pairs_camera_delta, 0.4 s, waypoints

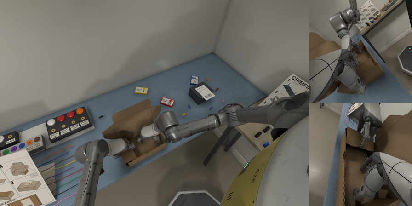R -32 220 978, 5 62 79, -100 1 6, 41, tips 12 10 131, 17 87 133, 7 47 80, -11 44 71. L -153 258 902, 10 48 87, -84 51 -19, 28, tips 15 -25 123, 17 -92 128, 7 -47 75, -11 -45 67. Base. Camera 927, 2 -61 -79

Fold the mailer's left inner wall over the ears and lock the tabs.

R: position x=+4 y=+5 z=+9 rotation rx=+0.1 ry=+1.7 rz=-1.3 grip=+4 thumb thumb_x=+0 thumb_y=+0 thumb_z=+0 index index_x=-1 index_y=+9 index_z=+1 middle middle_x=+0 middle_y=+0 middle_z=+0 ring ring_x=+0 ring_y=+0 ring_z=+0 | L: position x=-4 y=+6 z=+8 rotation rx=+0.6 ry=+0.3 rz=-0.6 grip=-17 thumb thumb_x=+3 thumb_y=-32 thumb_z=-13 index index_x=+5 index_y=+44 index_z=-17 middle middle_x=+0 middle_y=+0 middle_z=-4 ring ring_x=+0 ring_y=-1 ring_z=-4 | base forward=+0 left=+0 turn_left=+0.0
